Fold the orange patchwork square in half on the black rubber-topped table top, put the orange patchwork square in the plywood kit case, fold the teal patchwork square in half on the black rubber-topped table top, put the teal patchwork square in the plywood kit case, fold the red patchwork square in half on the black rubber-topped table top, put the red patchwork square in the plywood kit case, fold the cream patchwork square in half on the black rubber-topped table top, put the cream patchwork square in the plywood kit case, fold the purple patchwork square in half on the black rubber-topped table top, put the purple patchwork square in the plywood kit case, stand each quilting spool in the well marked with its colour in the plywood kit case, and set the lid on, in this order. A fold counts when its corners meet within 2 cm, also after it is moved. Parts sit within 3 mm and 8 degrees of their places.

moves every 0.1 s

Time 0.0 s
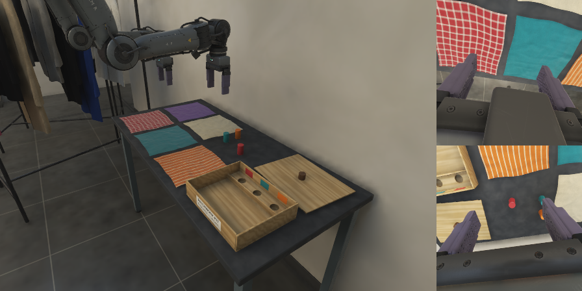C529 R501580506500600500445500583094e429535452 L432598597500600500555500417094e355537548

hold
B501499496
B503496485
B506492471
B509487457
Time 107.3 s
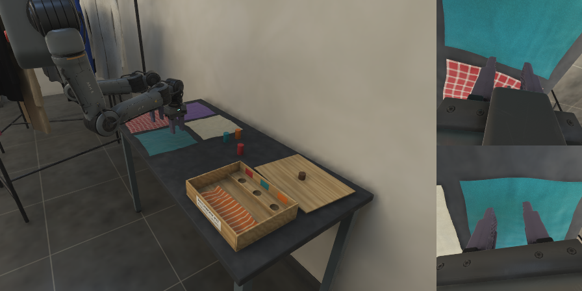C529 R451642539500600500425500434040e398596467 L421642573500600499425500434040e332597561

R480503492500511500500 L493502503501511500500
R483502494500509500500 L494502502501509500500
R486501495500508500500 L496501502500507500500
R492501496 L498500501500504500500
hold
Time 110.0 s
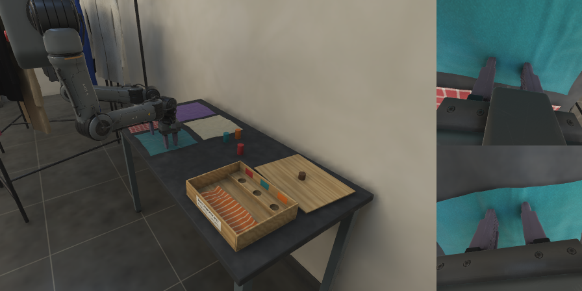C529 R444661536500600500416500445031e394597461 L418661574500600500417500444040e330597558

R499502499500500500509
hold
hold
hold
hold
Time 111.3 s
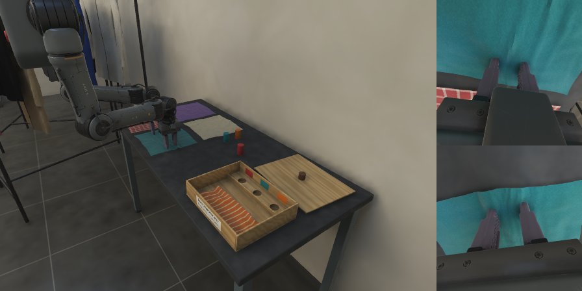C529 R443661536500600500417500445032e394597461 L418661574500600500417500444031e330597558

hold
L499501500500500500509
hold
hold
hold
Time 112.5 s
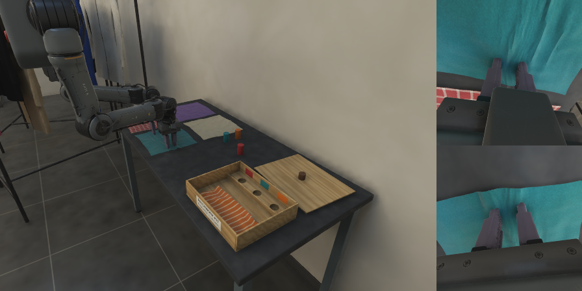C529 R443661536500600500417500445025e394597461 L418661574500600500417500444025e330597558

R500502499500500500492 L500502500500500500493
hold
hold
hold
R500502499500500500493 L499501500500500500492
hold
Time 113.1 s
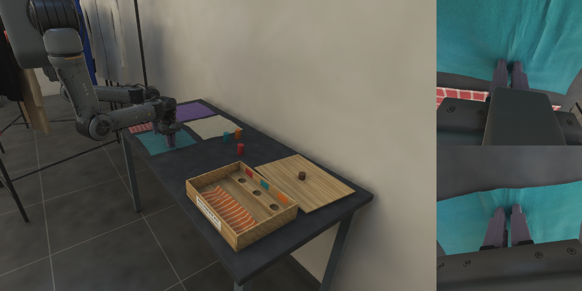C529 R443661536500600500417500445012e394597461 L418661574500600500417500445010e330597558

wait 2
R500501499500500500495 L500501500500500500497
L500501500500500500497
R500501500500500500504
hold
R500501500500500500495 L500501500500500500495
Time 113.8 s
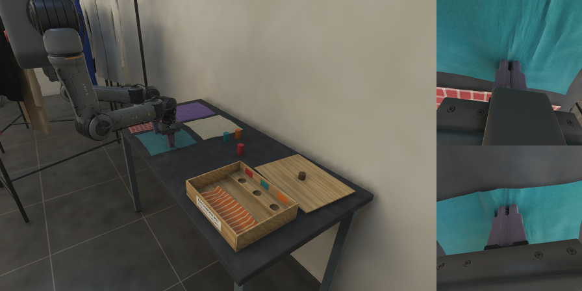C529 R443661536500600500417500445004e394597461 L418661574500600500417500445000e330597558

hold
hold
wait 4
L499500500
R500500499
R500499499 L500499500
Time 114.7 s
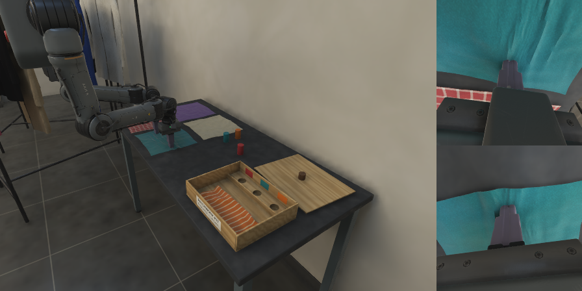C529 R443661536500600500417500445000e394597461 L418661574500600500417500445000e330597558

R500499500
hold
hold
R500497500 L500497500
R500494500500500500530 L500494500500500500530
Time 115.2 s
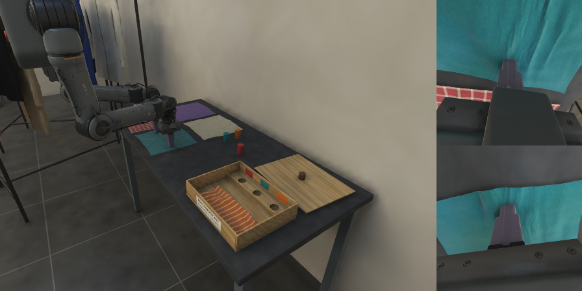C529 R443660536500600500417500445000e394597461 L418660574500600500417500445000e330597558

R502494501 L502494501
R504496503500500500540 L505495503500500500540
R505497504500500500540 L505497503500500500540
R504499503500500500540 L504499502500500500540
R503500501500500500540 L503500502499500500540
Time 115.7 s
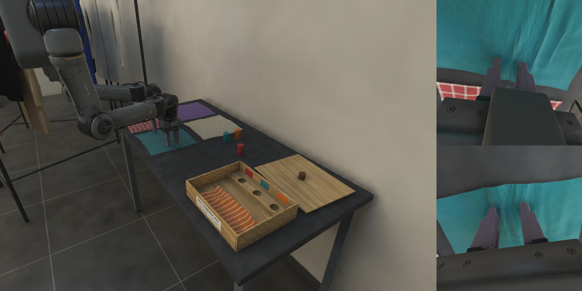C529 R445658537500600500417500445040e395597462 L420658575500600500417500445033e331597559

R503501501500500500539 L502501502500500500540
R502501501 L501501501500500500532
R500502501 L500502501
R500502500 L500503500
R500502499
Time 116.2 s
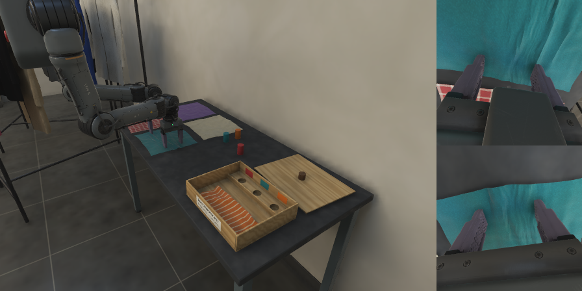C529 R446659538500600500417500445072e395597463 L421659576500600500417500445072e332597558

R500503500 L501502500
R500504500 L500503500
R500504500 L500504500
R500505500 L500505500
R500504500 L500505500
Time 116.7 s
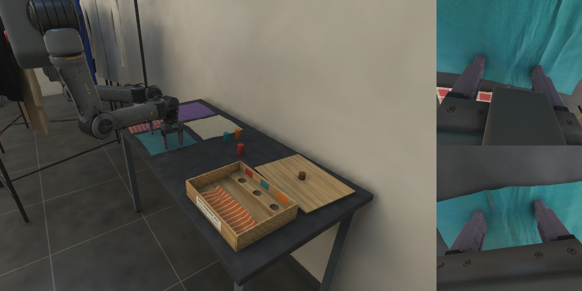C529 R446661538500600500417500445072e396597463 L421661576500600500417500445072e333597558

R500503500 L500504500
hold
hold
R500503500500500500490 L500503500500500500490
R500503500500500500490 L500502500500500500490
R500503500500500500490 L500502500500500500490
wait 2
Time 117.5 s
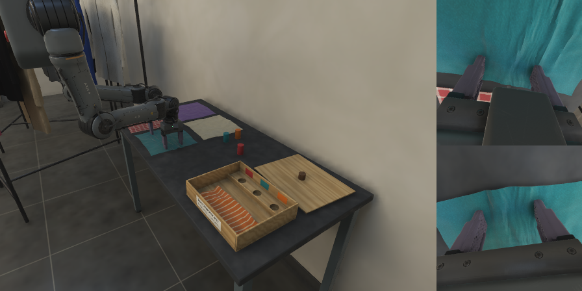C529 R446661538500600500417500445065e396597463 L421661576500600500417500444064e333597558

hold
R499503499500500500492 L499502499500500500492
L499503500
hold
hold
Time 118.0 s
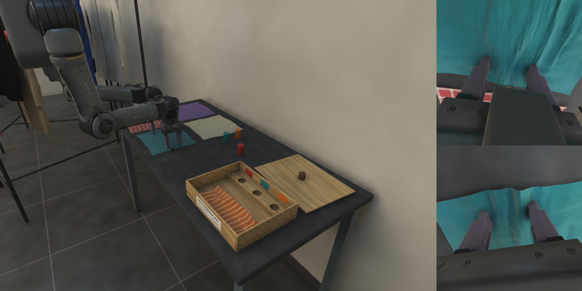C529 R446661538500600500417500445056e396597463 L421661576500600500417500444056e333597558

R499503499500500500490 L499503499500500500490
R499503499500500500490 L498503499500500500490
hold
R499503499500500500492 L499503500500501500492
hold
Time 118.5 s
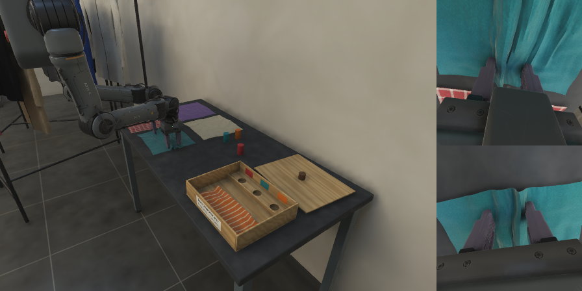C529 R446661538500600500417500445046e396597463 L421661576500600500417500445039e333597558

hold
hold
hold
hold
R500503499500500500490 L499503500500500500491
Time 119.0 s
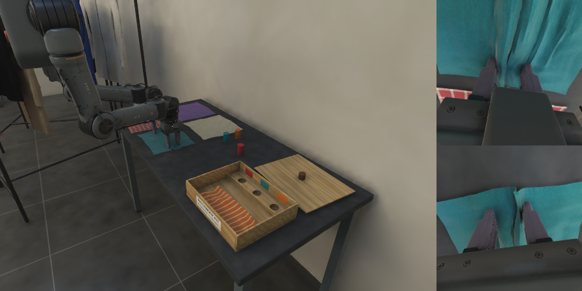C529 R446661538500600500417500445040e396597463 L421661576500600500417500445039e333597558

R500503499500500500490
hold
L499502500
hold
hold
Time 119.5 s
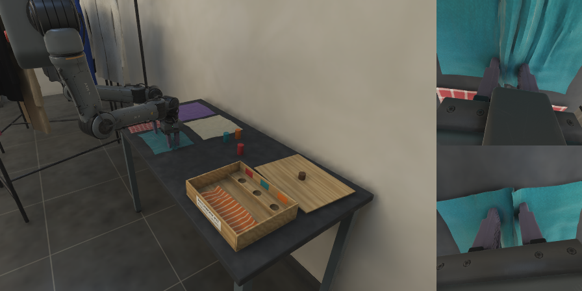C529 R446661538500600500417500445030e396597463 L421661576500600500417500445030e333597559

R500500500 L500500500
hold
R500500500500500500503
L500500500500500500503
hold
R500501500 L499501500
R500502500
R500502500500500500490 L499502500500500500490
R500502500500500500490 L499502500500500500490
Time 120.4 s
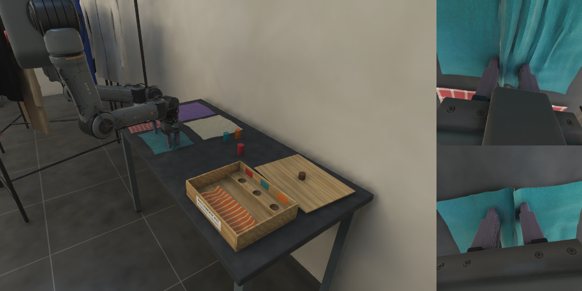C529 R446661538500600500417500445033e396597463 L421661576500600500417500445033e333597559

R500502500500500500490 L499502500499500500490
hold
L499502500500500500496
R500502499500500500495
hold
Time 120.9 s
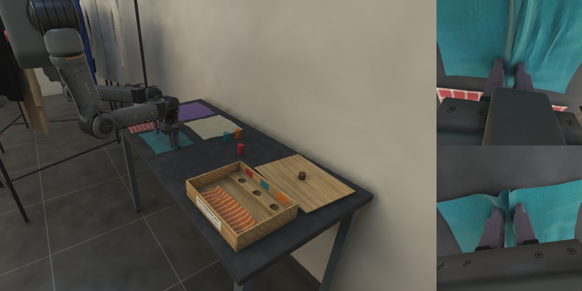C529 R446661538500600500417500445019e396597463 L421661576500600500416500445020e333597558

hold
R499502499500500500490 L499502500500500500490
hold
hold
hold
R500502499500500500495 L499502500500499500495
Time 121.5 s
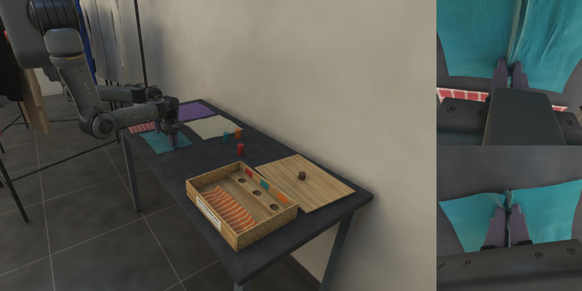C529 R446661538500600500417500445010e396597463 L421661576500600500416500445011e333597558

R500502499500500500495 L499502500500499500495
hold
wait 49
R499499499 L499498499
R499495499 L498494499
R499492499 L499492500
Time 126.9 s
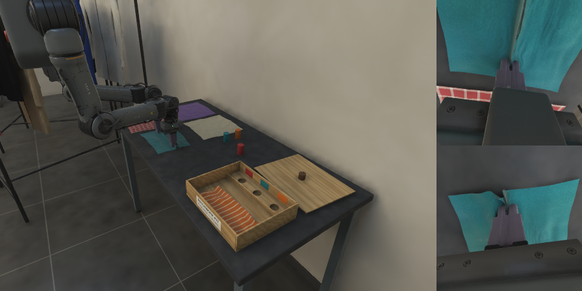C529 R446660538500600500417500445003e396597463 L421660575500600500417500444003e332597558

R499491499 L500491500
R498487498 L498487499
R496483497 L495483497
R495482497 L494482497
R495482497 L495482497
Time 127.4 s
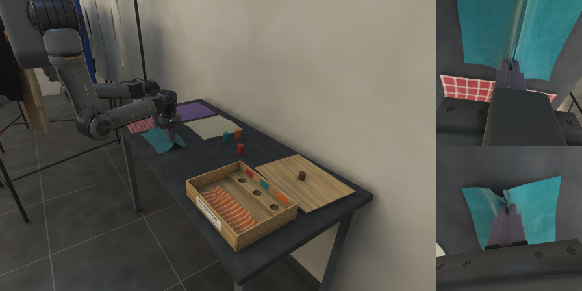C529 R444652537500600500417500445003e394597461 L419652574501600500417501444003e330597559

R495481497 L495481497
R495482496 L495482497
R493484495 L493484496
R491486494 L491486494
R491486494 L490486494
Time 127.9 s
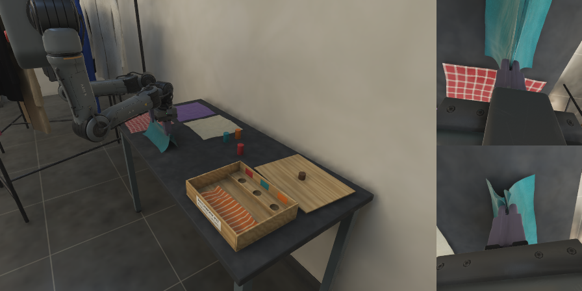C529 R441643534500600500417500445003e392598458 L416643572501600500417501444003e326598560

R491487493 L491486494
R491487493 L491487494
R491487494 L491487494
R493490495 L492490495
R495493497 L494493497
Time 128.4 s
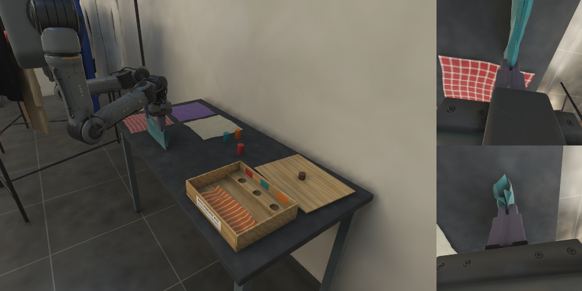C529 R436636531500600500417500445003e390598455 L411636569501600500417501444003e322598560

R495494497 L495495497
R496495497 L496495498
hold
R500499499
L500500500
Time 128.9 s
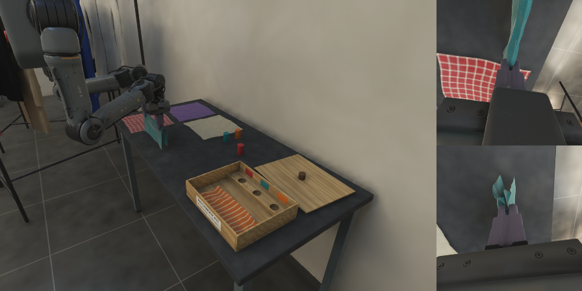C529 R434634530500600500417500445003e389598454 L409634568501600500417500444003e321598560

hold
hold
hold
hold
R500500500
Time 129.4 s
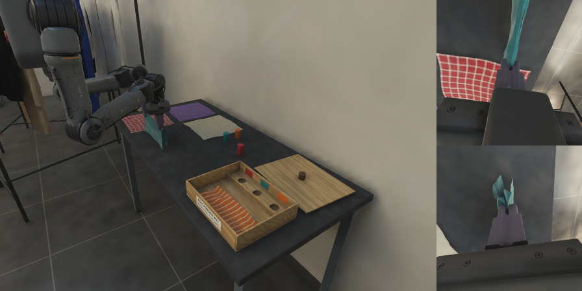C529 R434634530500600500417500445003e389598454 L409634568500600500417500444003e321598560

hold
R500503500 L500503500
R501510501 L501509501
R503515502 L503514502
R507515504 L507515504
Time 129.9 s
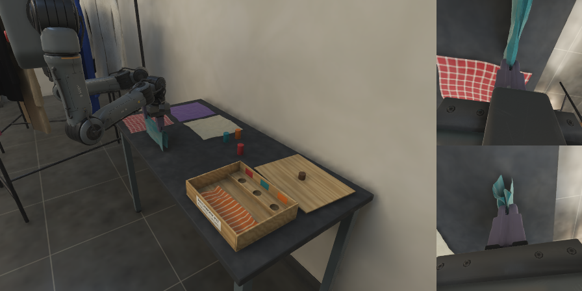C529 R435637530500600500417500445003e389598454 L410637568500600500417500444003e321598560

R510512506 L510513507
R512509507 L511509508
R512507508 L511507508
R511507507 L511507508
R512507508 L512507508
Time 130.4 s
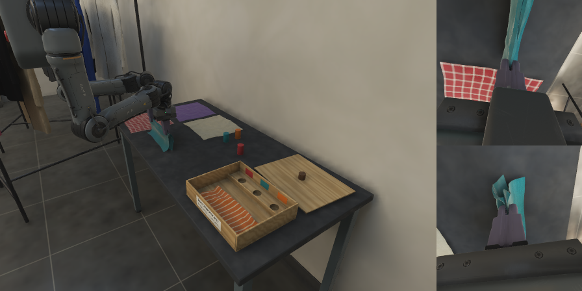C529 R441643534500600500417500445003e392598458 L415643572500600500417500445003e326598559

R515509509 L515509510
R517511511 L516511511
R517512511 L517511511
R516511510 L516512511
R515512510 L515512510
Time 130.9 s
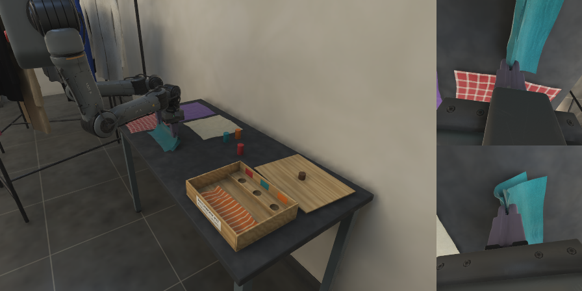C529 R449649540500600500417500445003e397596466 L424649578500600500417500444003e335597560

R514513509 L514512510
R515512509 L514513510
R514511508 L513512508
R510509506 L510509507
R507507505 L507507505
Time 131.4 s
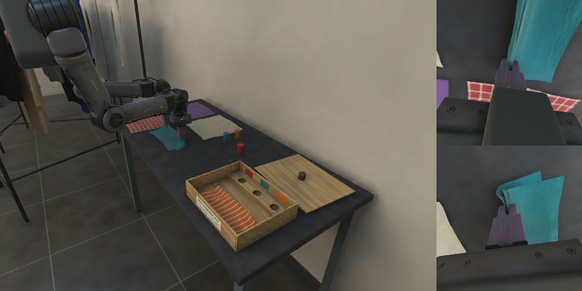C529 R457655545500600500417500445003e403595472 L431655582500600500417500444003e343595561

R506507504 L506507504
R506506503 L505505504
R503503502 L503502502
hold
L499501500
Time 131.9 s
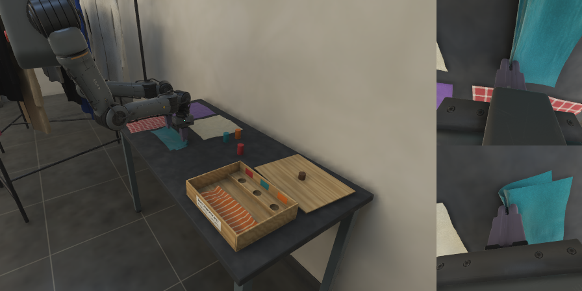C529 R459657546500600500417500445003e405594474 L433657584500600500417500444003e346594562

hold
hold
R500500500500500500513 L500500500500500500513
hold
L500500501
R501500500
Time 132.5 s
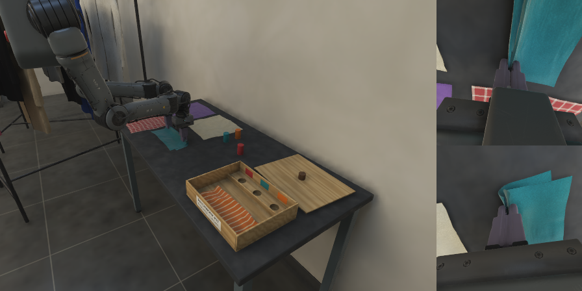C529 R458657546500600500417500445005e405594474 L433657584500600500417500444012e346594562

hold
hold
R500500500500500500516 L500500500500500500516
hold
L501500500
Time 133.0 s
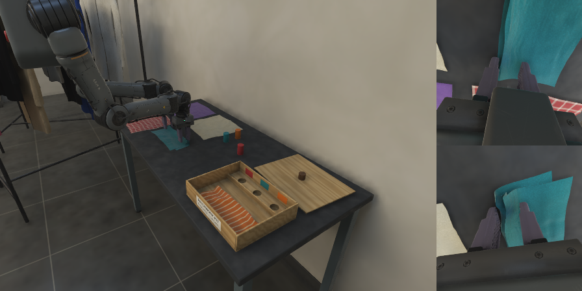C529 R459657546500600500417500445032e405594474 L433657584500600500417500444032e346594562

hold
R500500500500500500516 L501499500500500500516
hold
L500500500
R501500500
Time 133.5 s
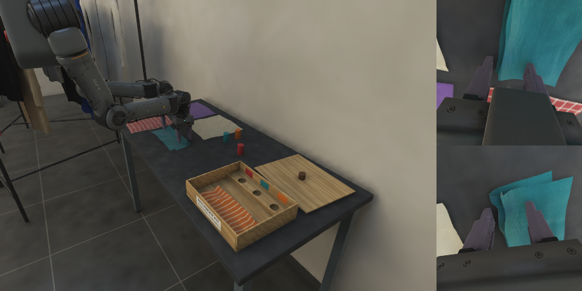C529 R459657546500600500417500445048e405594474 L434657584500600500417500444048e346594562

R501500500500500500516 L500500500500500500516
hold
R500500501
hold
hold
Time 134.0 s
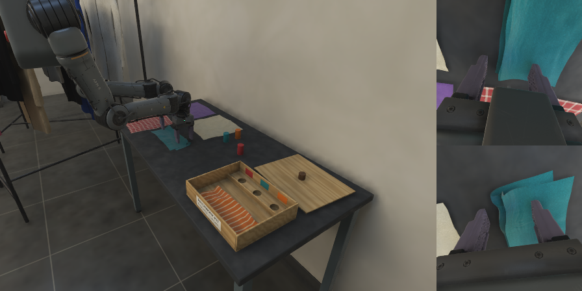C529 R459657547500600500417500445064e405594474 L434657584500600500417500444064e346594562

hold
R500504500 L500505500
R500508500 L500508500
R500508500 L500507500
R500505500 L500506500
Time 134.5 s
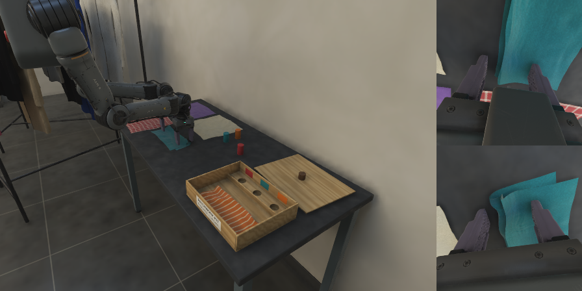C529 R459660546500600500417500445064e405594474 L434660584500600500417500444064e346594562

R500504500 L500505500
R500504500 L500504500
R502503500 L502502500
R504502500 L504502501
R506502500 L506502501
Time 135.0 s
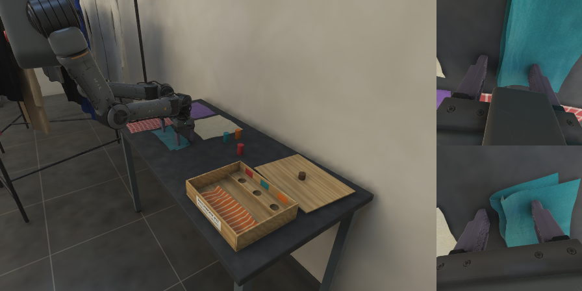C529 R460661547500600500417500445064e406593475 L434661584500600500417500444064e348594562

R508502501 L507501501
R509502501 L508501501
R509502500 L508502501
R508502500 L508501501
R508502500 L508501500
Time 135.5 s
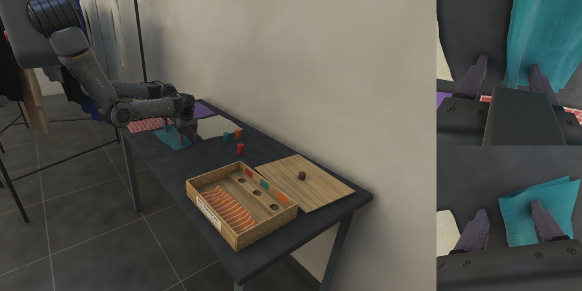C529 R463661547499600500417499445064e408592477 L438661585499600500417499444064e351592563

R507502500 L508501500
R506501500 L506501500
R504499499 L503499500
R502496499 L502496500
R501494500 L501494500
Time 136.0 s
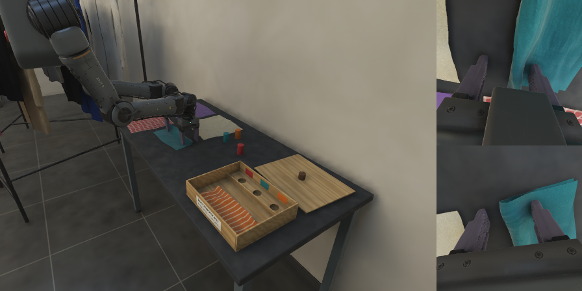C529 R465660547500600500417500445064e409592477 L440660585500600500417500444064e353592563

R500494500 L500493500
R500496500
hold
hold
hold
R500503500 L500503500
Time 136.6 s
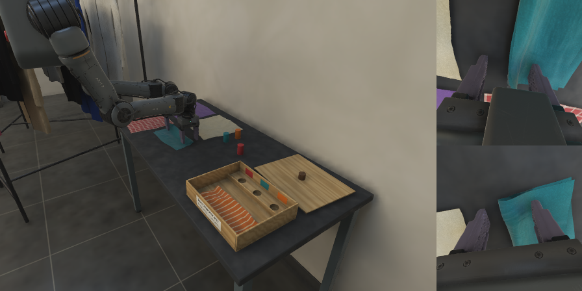C529 R465659547500600500417500445064e409592477 L440659585500600500417500444064e353592563

R500506500 L500506500
R500507500 L500506500
R500506501 L500506500
L499504500
R499502500 L497502499
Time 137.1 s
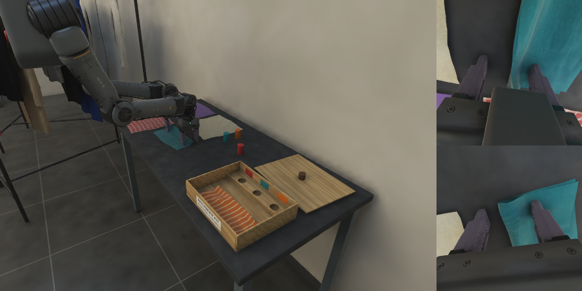C529 R465661547500600500417500445064e410592477 L440661585500600500417500444064e353592563

L495502497
R499502499 L494502496
R498502499 L494502496
L494502496
R498502499 L494502497
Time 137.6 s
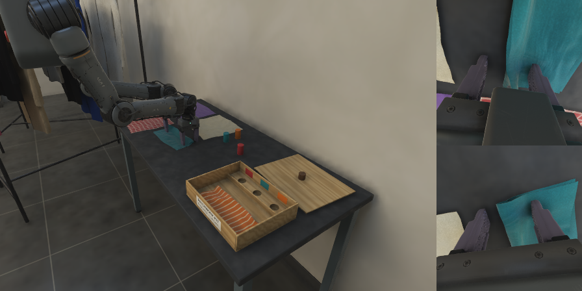C529 R465661547500600500417500445064e409592477 L438661584501600500417500444064e351593563

L494501497
R498499499 L496499498
R498497499 L498496499
R499494499 L499494500
R501493500 L500494500
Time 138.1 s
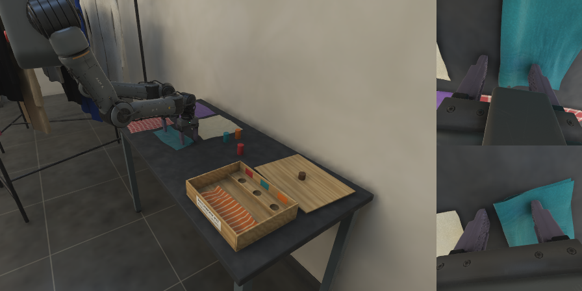C529 R465659547500600500417500445064e409592477 L437660583500600500417500444064e349593562

L501496500
R500499500
hold
hold
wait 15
R498502500500500500488 L496502498500500500488
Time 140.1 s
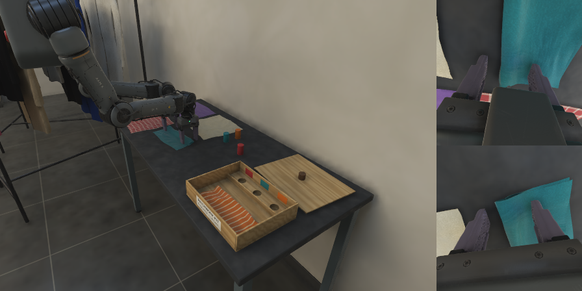C529 R465659547500600500417500445064e409592477 L437659583500600500417500444064e349593562

R497504499500500500472 L493503496500500500472
R495504498 L493503496
R496502498 L495502498
R499500499 L498501499
hold
